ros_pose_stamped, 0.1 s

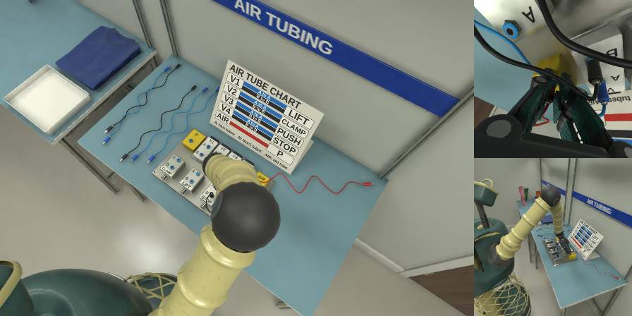R 670 -259 82, 26 -44 -86, 86 51 0, 12. Base. Camera 255 -377 1191, 40 17 -90, 38 -93 0
pose: {position: {x: 0.6700, y: -0.2594, z: 0.0815}, orientation: {x: 0.478, y: 0.837, z: -0.130, w: 0.232}}
gripper: {position: 0.0123}
base: {forward: 0.0000, left: 0.0000, turn_left: 0.000}

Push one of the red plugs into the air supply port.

pose: {position: {x: 0.6701, y: -0.2597, z: 0.0713}, orientation: {x: 0.478, y: 0.839, z: -0.131, w: 0.224}}
gripper: {position: 0.0000}
base: {forward: 0.0000, left: 0.0001, turn_left: 0.000}
